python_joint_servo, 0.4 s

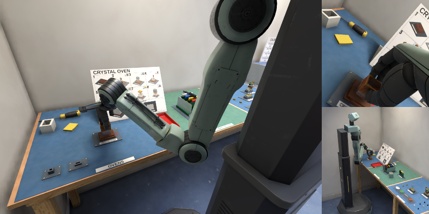R joints -53 1 127 -32 -96 37, 429 289 78, 11 -1 -99, 99 4 11, 24, tips 19 32 149, 31 75 150, 8 75 150, -13 51 67. Torso joints 657. Base. Camera -196 345 483, 77 -43 -46, -46 -89 6
arm.servo_j([-0.918, 0.009, 2.225, -0.564, -1.679, 0.644])
arm.gripper.move(0.024)
arm.move_thumb(0.019, 0.032, 0.149)
arm.move_index(0.031, 0.075, 0.150)
arm.move_middle(0.008, 0.075, 0.150)
arm.move_ring(-0.013, 0.051, 0.067)
torso.move(0.657)
base.move(0.000, 0.000, 0.000)

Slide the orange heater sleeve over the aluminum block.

arm.servo_j([-0.918, -0.006, 2.210, -0.562, -1.653, 0.661])
arm.gripper.move(0.009)
arm.move_thumb(0.020, 0.043, 0.146)
arm.move_index(0.030, 0.071, 0.148)
arm.move_middle(0.008, 0.069, 0.149)
arm.move_ring(-0.013, 0.050, 0.068)
